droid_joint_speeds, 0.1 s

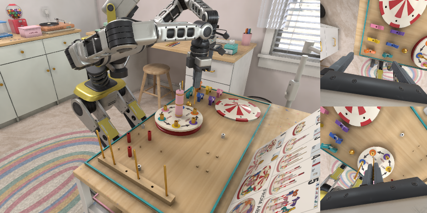R joints 114 10 -103 76 -65 87 11, 468 -3 177, 0 0 -100, 79 -61 0, 5. L joints -26 132 33 113 124 -76 40, 384 270 185, 0 0 -100, 0 -100 0, 110. Torso joints 220. Base. Camera 793 -739 527, -49 72 -50, 83 56 0

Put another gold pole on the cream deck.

[-0.07, -0.05, -0.04, 0.00, -0.05, -0.08, 0.03, 1.00, 0.00, -0.01, 0.00, 0.00, 0.00, 0.00, -0.01, 0.00, 0.000, 0.000, 0.000, 0.00]
